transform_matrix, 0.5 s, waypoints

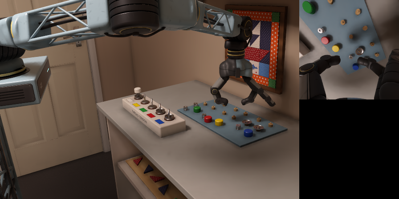R 836 -47 94, -1 1 -100, 95 -32 -1, 46, tips 0 -36 158, 30 122 159, 0 33 160, -30 124 157. Base. Camera 351 -1066 541, 15 93 -35, 98 -19 -8
matrix: 0.316 0.949 -0.012 0.836 0.949 -0.315 0.008 -0.047 0.004 -0.014 -1.000 0.094; gripper: 0.046; thumb: 0.000 -0.036 0.158; index: 0.030 0.122 0.159; middle: 0.000 0.033 0.160; ring: -0.030 0.124 0.157
base: 0.000 0.000 0.000

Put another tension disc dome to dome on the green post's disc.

matrix: 0.374 0.927 0.003 0.877 0.927 -0.374 0.000 -0.068 0.001 0.003 -1.000 0.059; index: 0.030 0.125 0.156
